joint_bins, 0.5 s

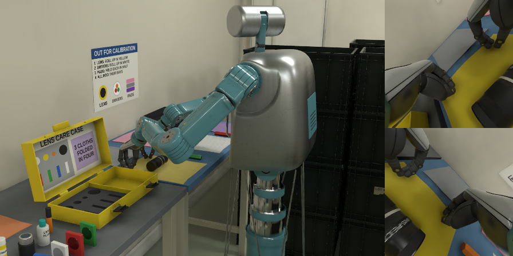R joints 62 8 -81 80 21 -70 70, 533 35 835, 2 4 -100, 99 14 3, 5, tips 16 39 124, 21 57 126, 4 59 125. L joints 41 39 -52 100 26 -62 44, 531 192 834, 2 -4 -100, -99 14 -3, 0, tips 16 -42 122, 21 -55 124, 4 -58 124. Torso joints 324. Base. Camera -391 1664 1462, 39 -88 -26, -92 -40 1

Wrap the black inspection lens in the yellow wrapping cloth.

128 128 128 128 128 128 128 1 128 132 128 128 122 127 128 122 128 129 129 125 128 128 129 130 0 127 135 132 128 124 131 128 129 129 128 128 128 128
